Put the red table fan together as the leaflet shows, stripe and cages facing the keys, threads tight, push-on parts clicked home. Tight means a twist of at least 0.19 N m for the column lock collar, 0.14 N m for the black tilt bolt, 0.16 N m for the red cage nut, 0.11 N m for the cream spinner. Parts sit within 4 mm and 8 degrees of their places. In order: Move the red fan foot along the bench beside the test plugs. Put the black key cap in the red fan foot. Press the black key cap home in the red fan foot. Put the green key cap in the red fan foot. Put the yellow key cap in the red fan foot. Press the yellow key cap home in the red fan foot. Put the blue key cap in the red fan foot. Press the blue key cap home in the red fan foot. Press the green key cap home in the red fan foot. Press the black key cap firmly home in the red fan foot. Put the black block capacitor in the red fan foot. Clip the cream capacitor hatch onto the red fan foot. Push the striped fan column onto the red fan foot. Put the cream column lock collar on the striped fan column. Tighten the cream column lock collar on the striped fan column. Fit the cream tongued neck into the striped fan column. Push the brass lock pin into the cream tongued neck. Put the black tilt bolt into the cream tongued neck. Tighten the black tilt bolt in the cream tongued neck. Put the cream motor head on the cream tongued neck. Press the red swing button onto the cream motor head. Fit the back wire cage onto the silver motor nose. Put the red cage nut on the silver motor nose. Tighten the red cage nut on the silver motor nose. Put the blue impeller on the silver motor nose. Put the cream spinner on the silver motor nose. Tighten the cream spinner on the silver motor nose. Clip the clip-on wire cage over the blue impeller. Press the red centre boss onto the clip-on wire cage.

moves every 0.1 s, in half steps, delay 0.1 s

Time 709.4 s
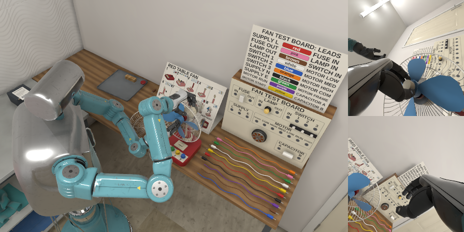C545 R519705462549585520555453569034t515523625i521571625m504571626e493720378 L508756487563499578441565548023t515473624i521436625m504435625e425763524

L500502500561498575500
L499502499561500575500e526450522
L500502500558500575500
L500502500558498575500
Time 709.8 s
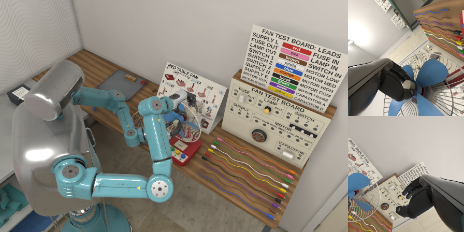C545 R519705462549585520555453569034t515523625i521571625m504571626e493720379 L508756487563499578422499563023t515473625i521436625m504435625e430753529

L499502499561498575500e547440478
L500502500561498575500
L500502500560496577500
L500502500560496577500
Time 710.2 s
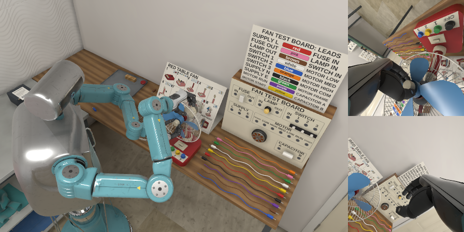C545 R519705462549585520555453569034t515523625i521571625m504571626e493720379 L508757487563498577441433546023t515474625i521437625m504435625e440740524

L500502500560496577500i500504499
L499502499558496575500
L499502499551498566500e530446438
L500502500539498549500
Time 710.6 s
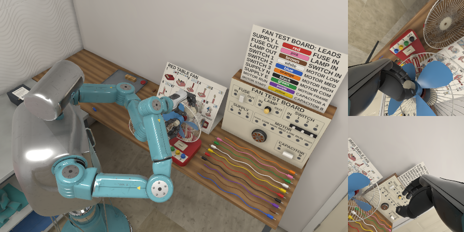C545 R519705461549585520555453569034t515523625i521571625m504571626e493720379 L508756487563499577489401508023t517475625i521437625m504436625e447730511

L500500500521496527500
hold
L500502500501498501500t498488497m500501500
hold
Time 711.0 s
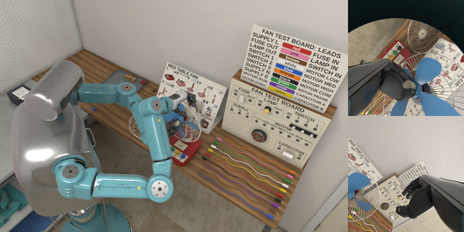C545 R519705461549585520555453569034t515523625i521571625m504571626e493720379 L508756488563499578506400494023t517474625i521437625m504436625e448727507

Lt498491498i500503499
Lt500497500i500501500m500501500
Lt500501500i500499500m500500499
Lt500501500i500499500m500499500
Lt500501500i500498500m500497500
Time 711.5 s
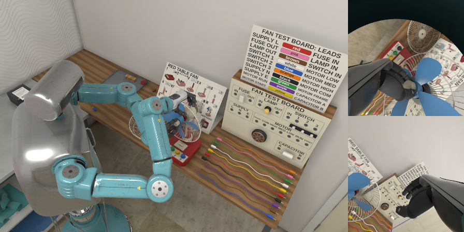C545 R519705461549585520555453569034t515523625i521571625m504571626e493720379 L507756487563499578506400494026t517477625i521436625m504436624e448727507

Lt500502500i500497500m500497500
Lt500504499i500493500m500494500
Lt499505499i500493500m500494500
Lt499502499
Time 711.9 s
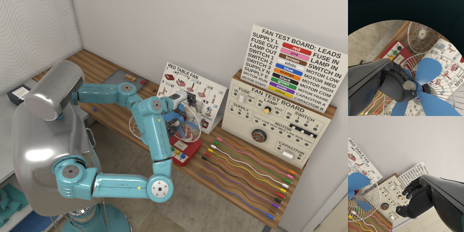C545 R519705461549585520555453569034t515523625i521571625m504571626e493720379 L507756487563499578506400494036t517480625i521429625m504430625e448727507

Lt499500500m500497501
L500500500497500497500i500499500
L500500500485500481500t499499500
L500502500472500463500t499499500
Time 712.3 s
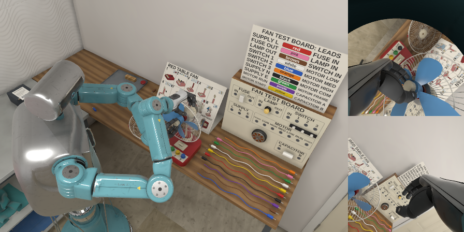C545 R519705461549585520555453569034t515523625i521571625m504571626e493720379 L507757487563499578500400499039t516481624i521427625m504427626e448728509

L501502501455500445500
L503502500443502432500
L501500499440502426500
L501500499442502425500
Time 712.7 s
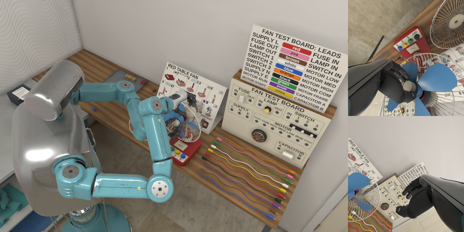C545 R519705461549585520555453569034t515523625i521571625m504571626e493720378 L508757487562500578456418535038t515480624i521427625m504427626e442735521

L501500499442500425500e461546548
L501500499440500426500
L501500499440502426500
L501500499440502423500
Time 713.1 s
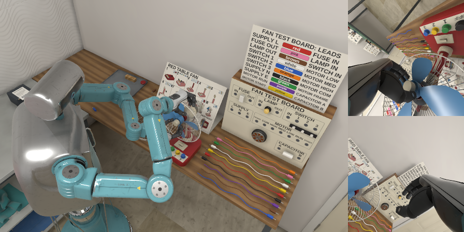C545 R519705461549585520555453569034t515523625i521571625m504571626e493720378 L508757487562500578424475560038t515480624i521427625m504427626e434747529

L501500499440502423500e465558500
L501502499442502425500
L501500499442500425500e480548471
L500500500442500425500
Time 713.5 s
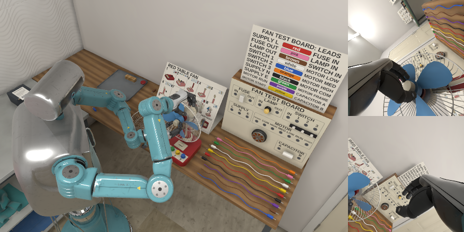C545 R519705461549585520555453569034t515523625i521571625m504571626e493720378 L508756487562500578430546555038t515480624i521427625m504427626e427759527

L500498500442500425500
L500500500442500425500e507532433
L501500499440500423500
L501498499442500425500
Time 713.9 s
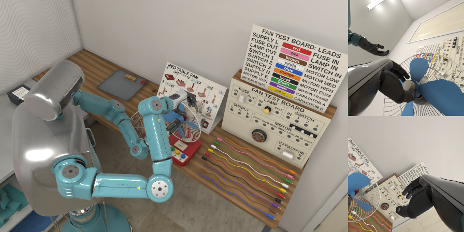C545 R519705461549585520555453569034t515523625i521571625m504571626e493720379 L509756487563500578471593523038t515480624i521427625m504427626e428766513

L499498499449502437500
L497498500463502452500t500497500i500503500m500503500
L499500501479500473500t500495500i500505500m500506500
Lt500495500i500505500
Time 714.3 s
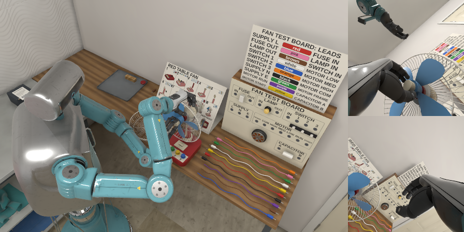C545 R519705461549585520555453569034t515523625i521571625m504571626e493720379 L508756487563499578507600496033t515477624i521429625m504429626e430767500

Lt500495500i500505500m500506500
Lt500496500i500505500m500506500
Lt500499500i500505500m500506500
Lt500498499i500501499m500501499
